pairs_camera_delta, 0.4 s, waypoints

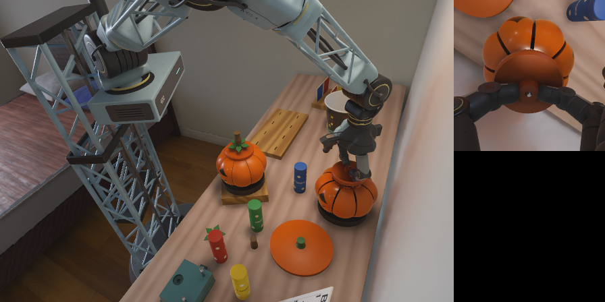R 370 55 859, 14 74 65, -13 -64 76, 20, tips 0 -24 158, 30 105 171, 0 19 160, -30 105 171. Base. Camera 818, -14 -76 -64

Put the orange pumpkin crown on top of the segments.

position x=+2 y=+12 z=+11 rotation rx=+0.0 ry=+0.1 rz=+0.0 grip=-15 thumb thumb_x=+0 thumb_y=+2 thumb_z=-1 index index_x=+0 index_y=+0 index_z=+0 middle middle_x=+0 middle_y=-5 middle_z=-2 ring ring_x=+0 ring_y=+0 ring_z=+0 | base forward=+0 left=+0 turn_left=+0.0
